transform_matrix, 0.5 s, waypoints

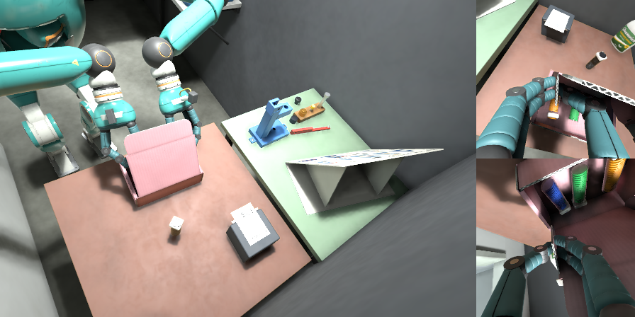R 619 3 124, 69 -16 -70, 41 89 19, 0, tips 0 -9 145, 12 4 146, -12 7 146. L 653 157 124, 72 -7 -69, 8 -98 19, 0, tips 0 8 145, 12 -6 146, -12 -6 146. Base. Camera 966 -129 727, -27 50 -82, 65 72 23
right matrix: -0.593 0.409 0.693 0.619 0.422 0.891 -0.165 0.003 -0.685 0.195 -0.702 0.124; gripper: 0.000; thumb: 0.000 -0.009 0.145; index: 0.012 0.004 0.146; middle: -0.012 0.007 0.146
left matrix: 0.692 0.080 0.717 0.653 0.188 -0.979 -0.073 0.157 0.697 0.185 -0.693 0.124; gripper: 0.000; thumb: 0.000 0.008 0.145; index: 0.012 -0.006 0.146; middle: -0.012 -0.006 0.146
base: 0.000 0.000 0.000

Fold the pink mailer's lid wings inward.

right matrix: -0.436 0.362 0.824 0.607 0.395 0.899 -0.186 0.006 -0.809 0.245 -0.535 0.107; thumb: 0.000 0.009 0.136; index: 0.012 -0.008 0.140; middle: -0.012 -0.008 0.138
left matrix: 0.536 0.033 0.843 0.641 0.218 -0.971 -0.100 0.159 0.815 0.238 -0.528 0.106; thumb: 0.000 -0.010 0.136; index: 0.012 0.005 0.140; middle: -0.012 0.011 0.138
